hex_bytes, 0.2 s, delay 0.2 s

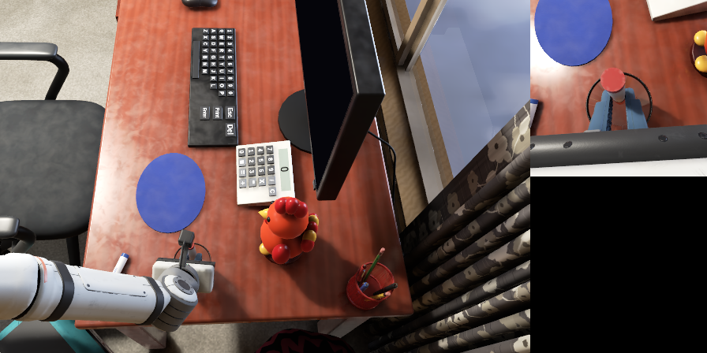R -102 919 280, 5 82 58, 100 -1 -7, 15. Camera 1752, 5 89 46, 100 -6 0

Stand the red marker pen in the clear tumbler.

7EE7FC81D800800800F10
